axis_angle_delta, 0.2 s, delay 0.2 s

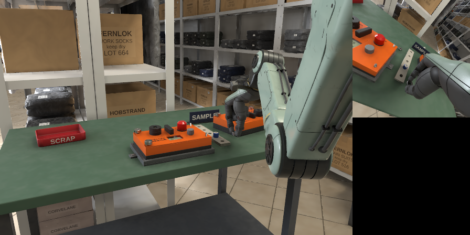R 673 -212 58, -1 1 -100, 100 -3 -1, 6, tips 19 38 148, 21 72 150, 9 54 75, -14 51 68. Base. Camera -110 280 367, 90 -32 -28, -34 -94 0

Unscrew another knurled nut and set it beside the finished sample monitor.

position: 0.7 -5.3 -2.7; rotation: -0.64 -0.73 -0.23 0.4; gripper: 0.0; thumb: 0.2 1.3 -0.4; index: 0.2 -1.3 -0.4; middle: 0.0 0.0 0.1; ring: 0.0 -0.1 0.0
base: 0.0 0.0 0.0
